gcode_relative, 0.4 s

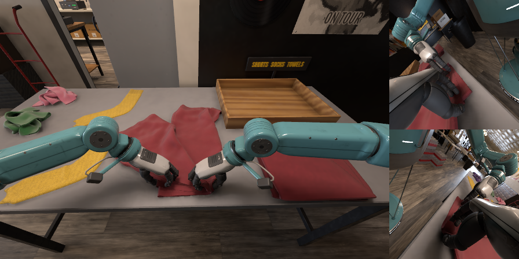R 409 -39 842, 0 1 -100, 0 100 1, 32, tips 16 23 124, 21 69 126, 4 72 125. L 421 106 840, 0 0 -100, 0 100 0, 28, tips 15 -27 124, 21 -67 126, 4 -72 125. Base. Head 0 43. Camera 188 0 1278, 73 0 -68, 0 -100 0

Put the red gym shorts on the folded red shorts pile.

T1 G91 G1 X-0.1 Y-0.2 Z-0.5 A0.0 B0.0 C0.0 S23.6
T1 M100 (thumb) -0.4 3.0 0.1
T1 M100 (index) -0.2 -6.6 -0.7
T1 M100 (middle) 0.0 1.5 0.5
T2 G91 G1 X0.0 Y0.0 Z0.0 A0.0 B0.0 C0.0 S18.2
T2 M100 (thumb) 0.2 -4.7 0.0
T2 M100 (index) 0.1 6.4 0.1
